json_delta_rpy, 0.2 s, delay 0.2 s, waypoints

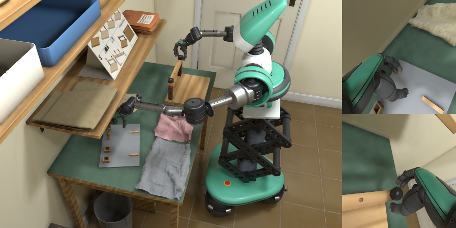R 503 -248 174, 2 1 -100, 82 -57 1, 50, tips 14 14 124, 24 79 126, 6 79 125, -10 41 65, -22 40 59. L 707 321 66, 0 0 -100, -96 26 0, 47, tips 15 -16 125, 23 -77 125, 6 -78 125, -10 -40 66, -21 -39 60. Base. Camera 133 1469 1286, 18 -72 -67, -97 -25 0

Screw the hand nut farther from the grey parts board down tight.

{"right": {"position": {"x": -0.1, "y": 0.0, "z": -0.1}, "rotation": {"roll": -0.1, "pitch": 0.1, "yaw": 16.6}, "thumb": {"thumb_x": -1.0, "thumb_y": -0.5, "thumb_z": 0.0}, "index": {"index_x": -0.1, "index_y": -0.1, "index_z": 0.0}, "middle": {"middle_x": 0.0, "middle_y": 0.1, "middle_z": 0.0}, "ring": {"ring_x": 0.0, "ring_y": -0.9, "ring_z": 0.2}, "little": {"little_x": 0.2, "little_y": 0.0, "little_z": 0.2}}, "left": {"position": {"x": -0.1, "y": -0.3, "z": 0.5}, "thumb": {"thumb_x": 0.1, "thumb_y": 0.3, "thumb_z": 0.0}, "index": {"index_x": 0.9, "index_y": -0.4, "index_z": 0.0}, "middle": {"middle_x": -0.1, "middle_y": -0.3, "middle_z": -0.1}, "ring": {"ring_x": -0.1, "ring_y": 0.1, "ring_z": 0.0}, "little": {"little_x": 0.3, "little_y": 0.0, "little_z": 0.0}}, "base": {"forward": 0.5, "left": -0.1, "turn_left": 0.0}}
